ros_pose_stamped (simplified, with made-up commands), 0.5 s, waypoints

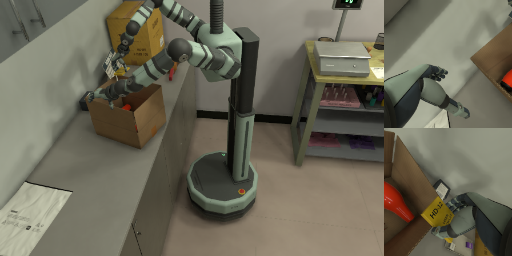R 553 -207 1099, -11 6 -99, 82 -56 -12, 52, tips 13 6 105, 17 71 105, 3 71 106, -11 71 102. L 658 141 1130, 24 -30 -93, -77 52 -36, 81, tips 12 11 103, 18 -90 104, 3 -89 105, -11 -90 102. Base. Camera 507 1332 1895, -17 -75 -64, -97 26 -4
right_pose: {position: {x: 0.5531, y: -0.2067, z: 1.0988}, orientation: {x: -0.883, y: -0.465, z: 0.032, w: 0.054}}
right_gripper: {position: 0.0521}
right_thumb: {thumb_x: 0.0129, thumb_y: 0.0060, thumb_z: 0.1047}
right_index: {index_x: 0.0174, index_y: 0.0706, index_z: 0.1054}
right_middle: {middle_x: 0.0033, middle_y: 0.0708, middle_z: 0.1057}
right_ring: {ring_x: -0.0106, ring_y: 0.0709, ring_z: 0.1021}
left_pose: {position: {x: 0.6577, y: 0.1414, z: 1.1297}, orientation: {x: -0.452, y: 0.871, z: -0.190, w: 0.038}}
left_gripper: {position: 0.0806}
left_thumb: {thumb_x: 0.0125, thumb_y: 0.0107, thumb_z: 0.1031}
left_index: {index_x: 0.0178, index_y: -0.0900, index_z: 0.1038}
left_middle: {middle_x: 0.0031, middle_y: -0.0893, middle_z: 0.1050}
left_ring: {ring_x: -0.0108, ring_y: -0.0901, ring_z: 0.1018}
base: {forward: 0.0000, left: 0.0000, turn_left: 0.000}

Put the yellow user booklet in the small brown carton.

right_pose: {position: {x: 0.5631, y: -0.1130, z: 1.0374}, orientation: {x: -0.905, y: -0.424, z: 0.026, w: 0.042}}
right_gripper: {position: 0.0374}
right_thumb: {thumb_x: 0.0133, thumb_y: 0.0151, thumb_z: 0.1045}
right_index: {index_x: 0.0174, index_y: 0.0659, index_z: 0.1053}
right_middle: {middle_x: 0.0034, middle_y: 0.0679, middle_z: 0.1054}
right_ring: {ring_x: -0.0105, ring_y: 0.0700, ring_z: 0.1020}
left_pose: {position: {x: 0.6577, y: 0.1419, z: 1.1298}, orientation: {x: -0.452, y: 0.871, z: -0.190, w: 0.037}}
left_thumb: {thumb_x: 0.0125, thumb_y: 0.0110, thumb_z: 0.1036}
left_index: {index_x: 0.0178, index_y: -0.0901, index_z: 0.1037}
left_ring: {ring_x: -0.0108, ring_y: -0.0899, ring_z: 0.1018}
